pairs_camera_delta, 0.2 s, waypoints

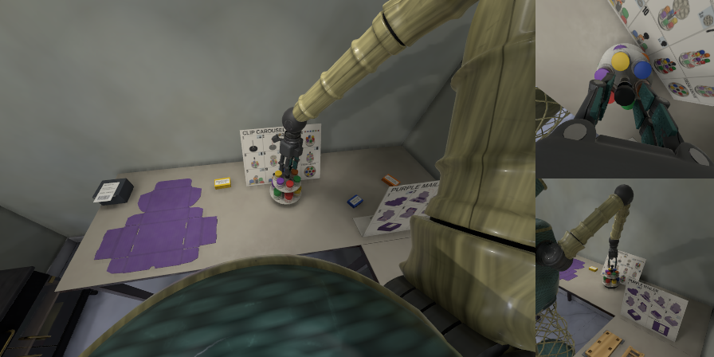R 92 -52 794, 0 65 76, 74 -51 44, 42. Base. Camera 781, 0 -65 -76

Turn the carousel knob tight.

position x=-1 y=+1 z=+0 rotation rx=+0.0 ry=-16.3 rz=-19.0 | base forward=+0 left=+0 turn_left=+0.0
